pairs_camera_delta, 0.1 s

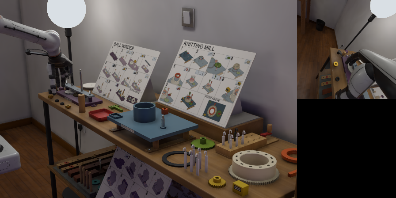R -456 -57 2129, 2 96 29, 3 -29 96, 116, tips 22 0 176, 33 134 178, 9 140 178, -14 57 94, -30 56 84. Base. Camera 638, -2 -95 -30

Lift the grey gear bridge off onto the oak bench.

position x=+7 y=-11 z=+3 rotation rx=+0.0 ry=+4.9 rz=+1.3 grip=-21 thumb thumb_x=+0 thumb_y=+14 thumb_z=+0 index index_x=+0 index_y=-12 index_z=+0 middle middle_x=+0 middle_y=-12 middle_z=+0 ring ring_x=+0 ring_y=+0 ring_z=+0 little little_x=+0 little_y=+0 little_z=+0 | base forward=+0 left=+0 turn_left=+0.0
